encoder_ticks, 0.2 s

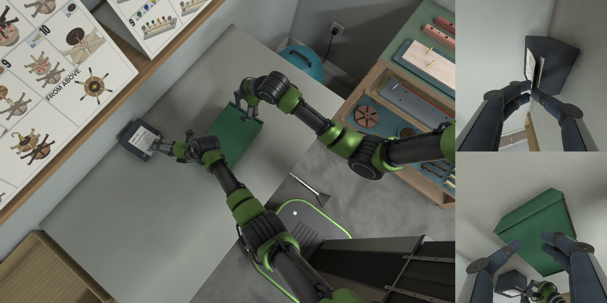R joints -3 7 97 -4 -63 -150, 588 -165 128, 6 26 -96, -94 35 3, 30, tips 0 -24 146, 12 23 147, -12 23 147. L joints -20 27 49 -30 -57 53, 750 128 94, 87 39 -30, -31 -3 -95, 0, tips 0 7 144, 12 -6 146, -12 -7 146. Torso joints 788. Base. Camera 336 222 1159, 18 -22 -96, -78 -63 -1
2012,2126,3152,2003,1329,337,30,0,-24,146,12,23,147,-12,23,147,1823,2352,2605,1706,1401,2652,0,0,7,144,12,-6,146,-12,-7,146,788,0,0,2048

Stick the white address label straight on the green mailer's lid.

2012,2127,3151,2003,1329,337,30,0,-24,146,12,23,147,-12,23,147,1819,2307,2761,1732,1302,2593,1,0,-1,141,12,2,143,-12,-1,144,788,0,0,2048
